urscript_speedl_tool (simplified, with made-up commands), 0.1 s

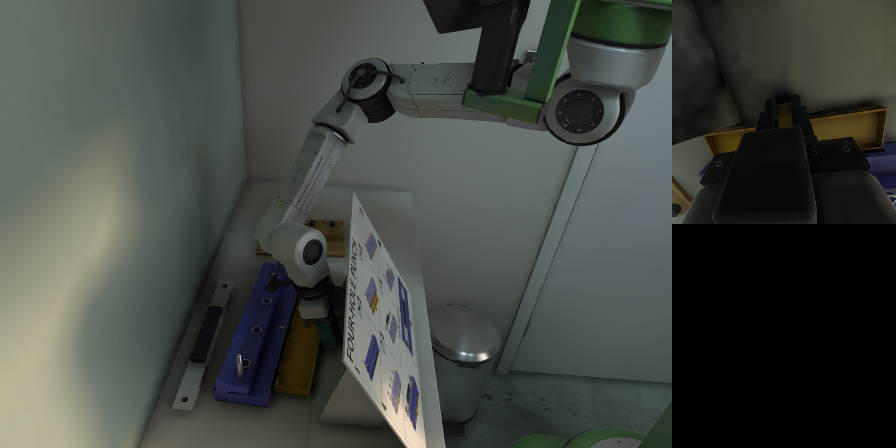R 30 746 678, 29 96 -3, -13 0 -99, 23. Base. Camera 769, 3 57 82, 100 -5 0

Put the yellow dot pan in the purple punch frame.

speedl(in_tool([-0.038, 0.005, -0.009, 0.00, 0.00, 0.00]), a=5)
rq_move(254)
set_base([0.000, 0.000, 0.00])
